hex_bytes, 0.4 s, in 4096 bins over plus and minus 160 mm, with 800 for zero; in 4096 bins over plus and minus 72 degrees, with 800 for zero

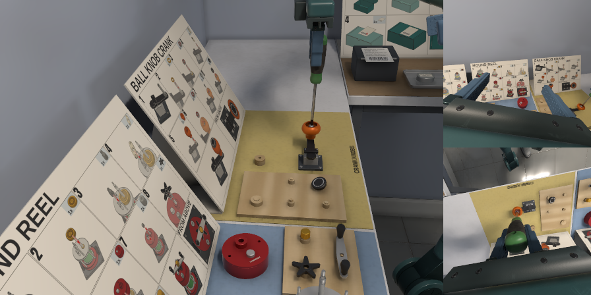R 174 321 859, 0 100 0, -10 0 -100, 32. L 212 137 429, -93 24 27, 33 24 91, 110. Camera 546, -3 52 85, 100 5 0

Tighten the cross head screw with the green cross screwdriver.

80080382B7FB7FAAEABE7800800800800800800000
